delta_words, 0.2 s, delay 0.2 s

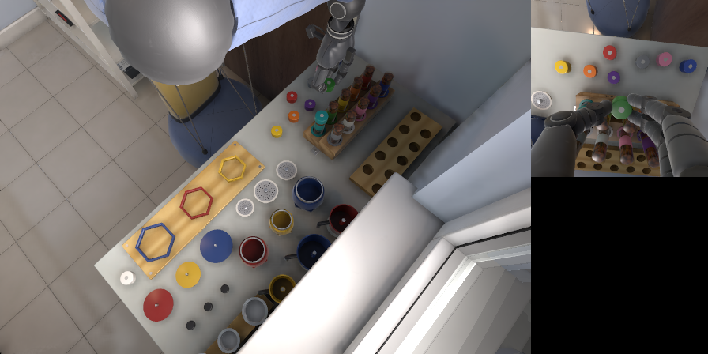R 144 739 561, 0 100 -1, 66 0 75, 23, tips 0 -22 176, 15 22 178, -15 25 178. Base. Camera 1655, -4 94 35, 100 4 0

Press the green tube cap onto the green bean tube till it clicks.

R right 6 up 6 near 20 ccw 17 close 15t500538479i500470487m500467486 B500500500
